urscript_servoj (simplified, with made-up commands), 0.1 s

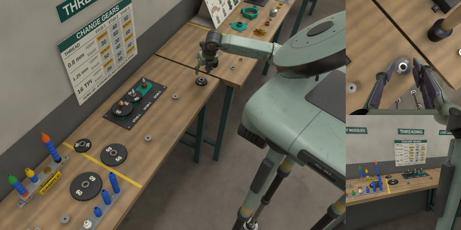R joints 84 98 -81 116 -95 85 58, 687 -216 76, 29 -14 -95, -42 -91 0, 47. Torso joints 618. Base. Camera -24 648 1015, 48 -44 -76, -68 -73 0
servoj([1.4685, 1.7112, -1.4090, 2.0329, -1.6569, 1.4793, 1.0205])
rq_move(156)
set_torso([0.618])
set_base([0.000, 0.000, 0.0000])

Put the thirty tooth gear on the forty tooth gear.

servoj([1.4674, 1.7067, -1.4173, 2.0367, -1.6653, 1.4749, 1.0251])
